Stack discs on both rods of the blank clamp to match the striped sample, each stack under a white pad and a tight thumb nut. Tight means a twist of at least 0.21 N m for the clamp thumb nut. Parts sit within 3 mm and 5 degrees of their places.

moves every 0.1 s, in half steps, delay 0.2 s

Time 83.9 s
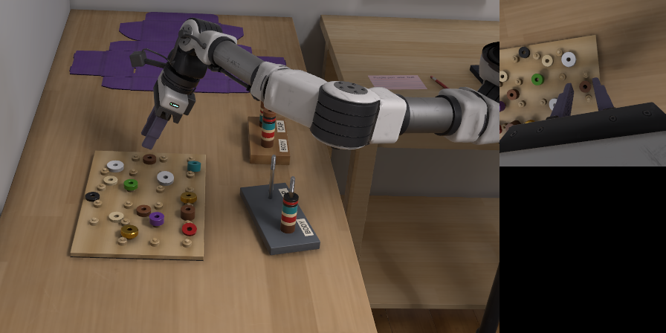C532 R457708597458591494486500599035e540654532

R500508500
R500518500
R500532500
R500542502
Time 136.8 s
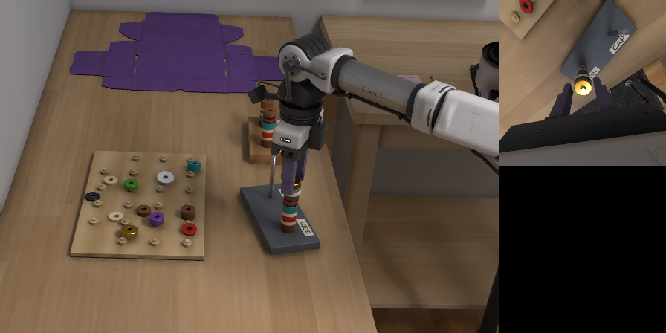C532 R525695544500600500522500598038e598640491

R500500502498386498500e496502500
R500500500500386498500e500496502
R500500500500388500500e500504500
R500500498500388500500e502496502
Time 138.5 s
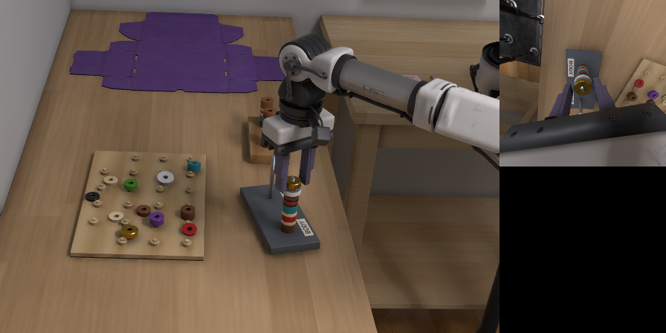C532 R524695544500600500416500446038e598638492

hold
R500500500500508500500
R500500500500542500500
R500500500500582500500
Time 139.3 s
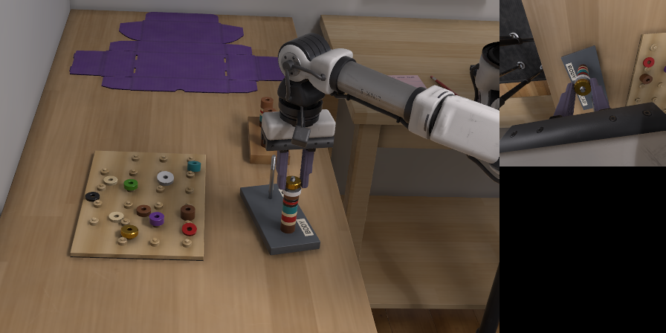C532 R524695544501600500401500489028e597642490

R500500502502612500500
R502500502502612500500e494518498
R502500500502610500500e502504498
R502500500502610502500
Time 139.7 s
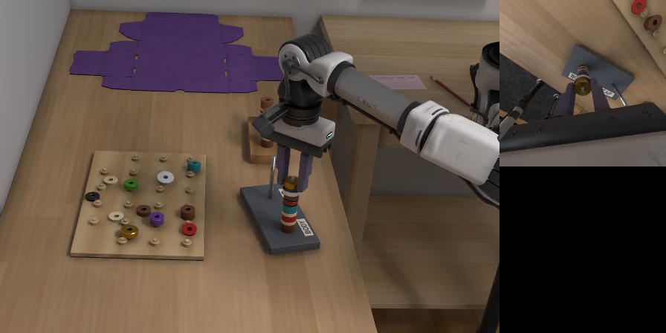C532 R524695544500600500427501568028e594652489

R502500500502610502500e504498500
R502500500500612500500e502496500
R502500500500612500500e500500500
R502500500500612500500e502496500
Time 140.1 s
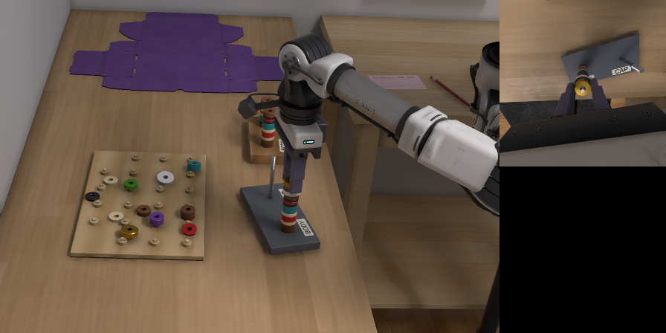C532 R524695544500600500494500600028e594651489

R502500500500610500500
R502500500500610500500e502496500
R502500500500612500500e502496500
R502500500500612500500
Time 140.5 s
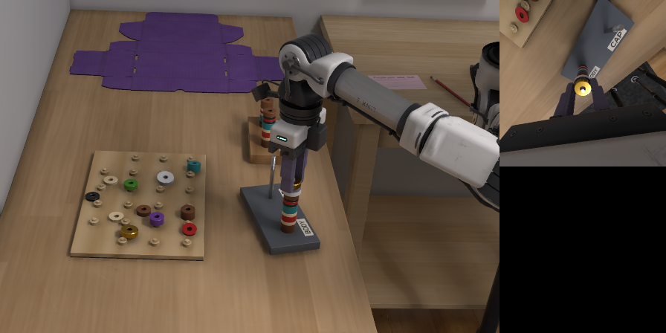C532 R524695544500600500565500576028e594652489

R502500498500612500500e502498500
R502500498502610500500e502500500
R500500498500612500500
R500500500500612500500e500498500
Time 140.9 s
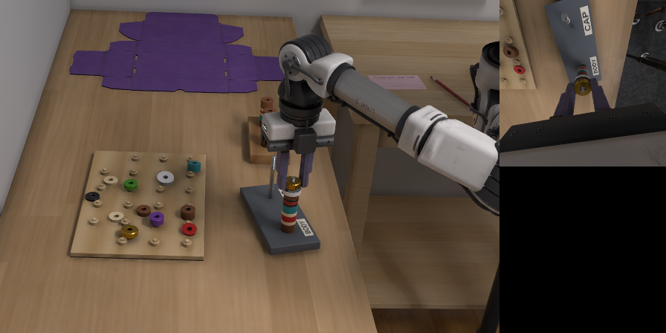C532 R524695544500600500598500519028e594652489

R500500502500612500500
R500500500500608502500e500502500
R500500500502598500500e504494500
R500500500500578500500
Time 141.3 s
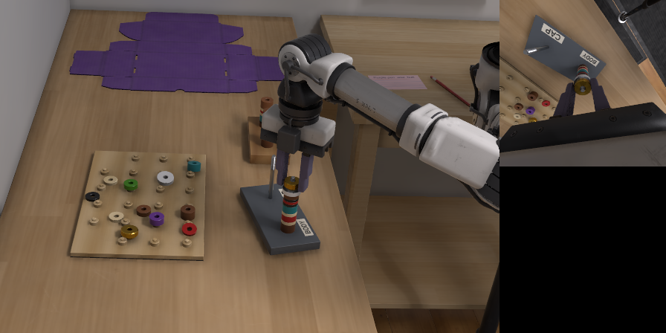C532 R524695544500600500584500446029e594652489

R502500500500548500500
hold
hold
hold
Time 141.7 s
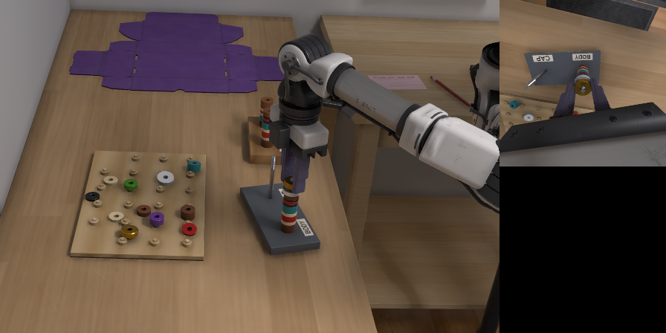C532 R525695544500600500543500410028e594652489

R500500500500526500500e500498500
R500500500500546500500
R500500500500540500500
hold
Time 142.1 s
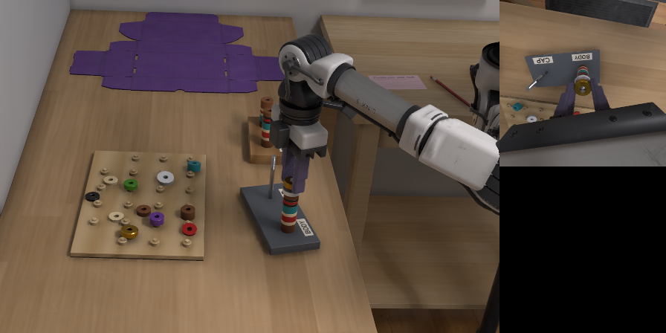C532 R525695544500600500534500406028e594652488

hold
hold
R500500500500502500514
R500500500500502500510
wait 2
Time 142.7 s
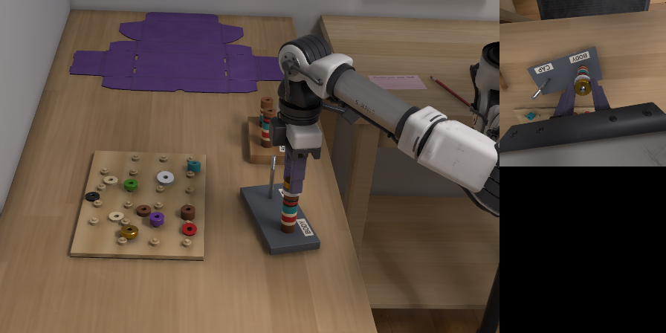C532 R525695544501600500522500402028e594653488

hold
hold
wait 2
R500478500e506472504
R498456500500496500500e510444510
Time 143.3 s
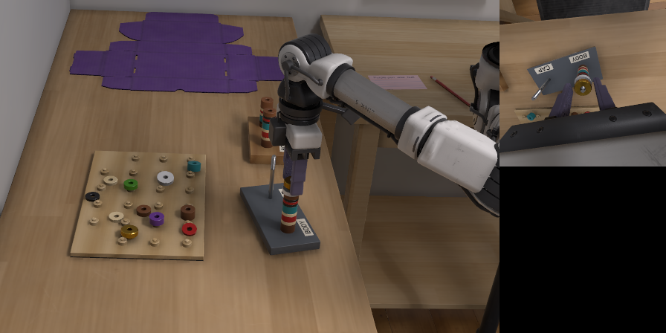C532 R525695544501600500521500402038e594653488

R488442502500484498500e501436516
R478446503502472496500
R472464505502464494500
R472480505502462494497
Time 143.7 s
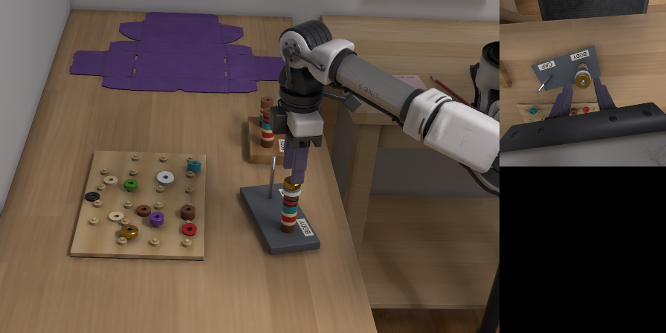C532 R523686544501600500528500404038e593643491

R472494505502462494507
R470498505502460496500
R470502507502460496500
R470500507504460496500
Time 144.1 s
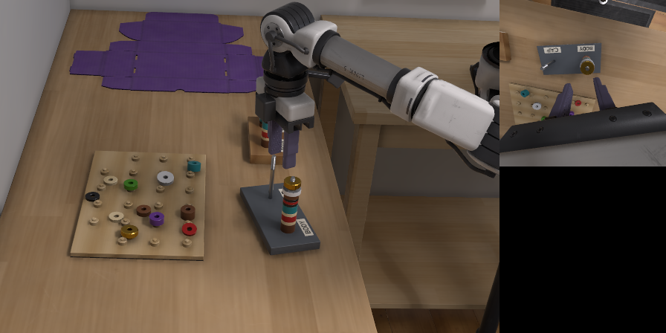C532 R518683545504600503549500413035e590639494

R470502507504460494500
R470502505504460494500
R470502507504462496500
R470500507504462498500
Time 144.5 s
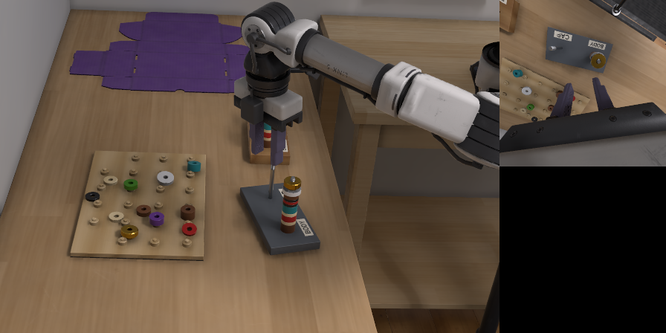C532 R512683546506600507571500430035e585638496

R470500507506460498500
R470500507506460496500
R470500507506460498500e484506505
R468500507504462498500e480518503
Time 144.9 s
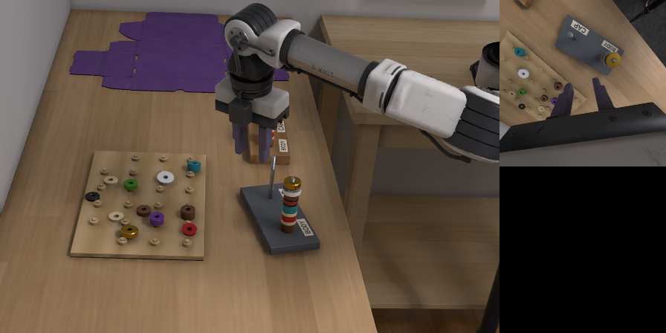C532 R506683547506599512587500451035e581637498

R468502507506460498500e482520501
R468504507506460498500
R468504507506460500500
R468504507506462500500
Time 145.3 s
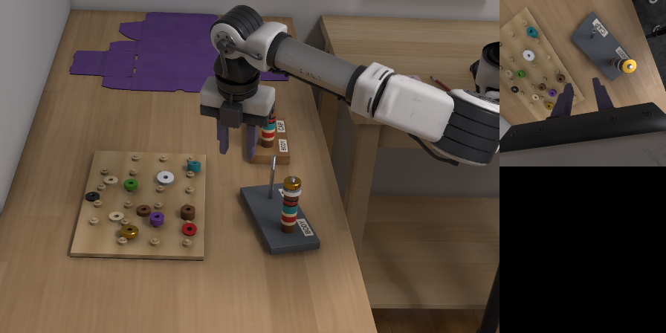C532 R499683549504598518598500481035e577640500

R468504507506462500500
R468506507506460500500
R468508507506460502500
R468508505506460502500
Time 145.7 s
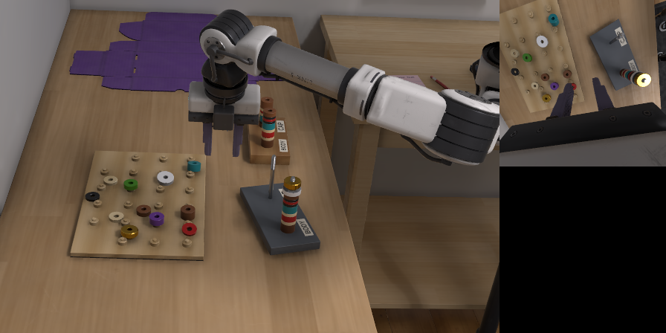C532 R493684550499597522600500508035e575639501

R466510505506460502500
R466510505506460502500
R466512505506462502500
R466514505506462502500
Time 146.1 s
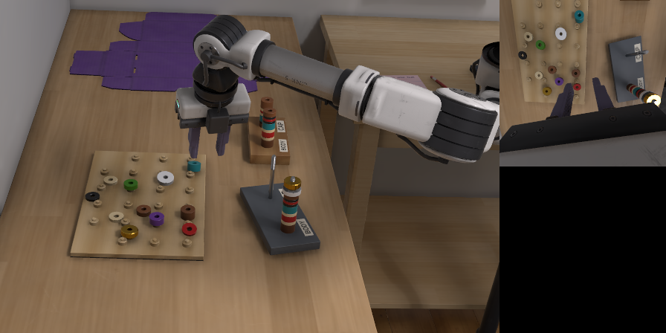C532 R486686551491596525594500535035e574639502

R466516505504460504500
R468518505504460504500e494506502
R468518505504460504500e490518500
R468520505506460504500e490518500
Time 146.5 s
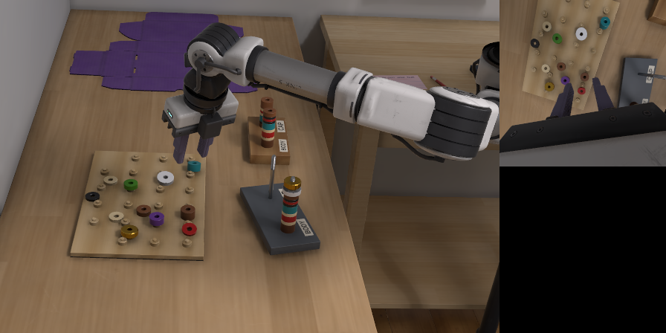C532 R479689552482595524581500559035e572639502

R466522505504460504500
R466524505504462506500
R466528503504462506500
R468532501504460506500
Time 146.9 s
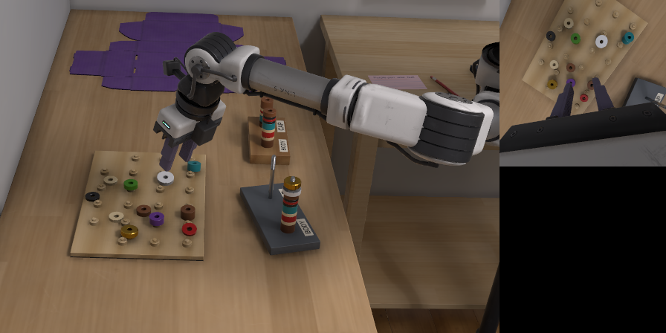C532 R473693553473594521561500579035e570641503

R468534501502460506500
R468538503502462506500
R468542503502462506500
R470544501502462506500
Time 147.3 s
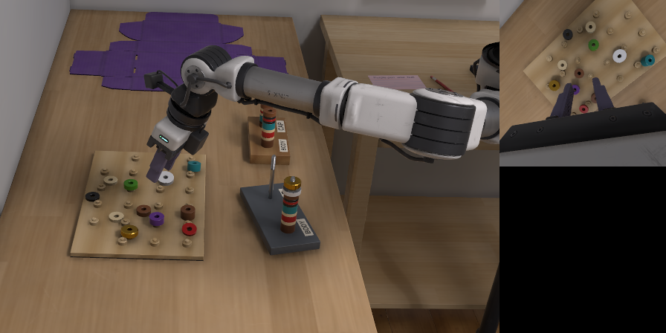C532 R467698553465592516541500591035e568641505

R476536503502470504500
R482526501500478504500
R490514500500488502500
hold
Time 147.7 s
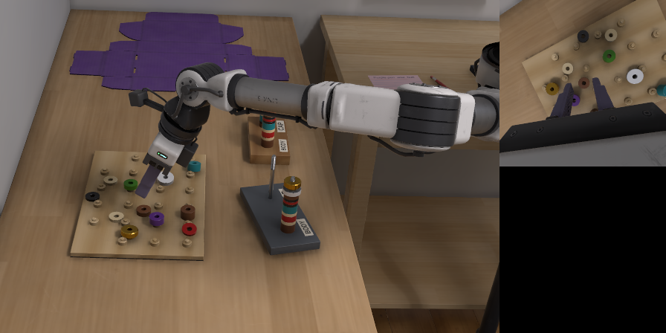C532 R460707554459591507516500599035e563641509

hold
hold
hold
R500522500
R500542500
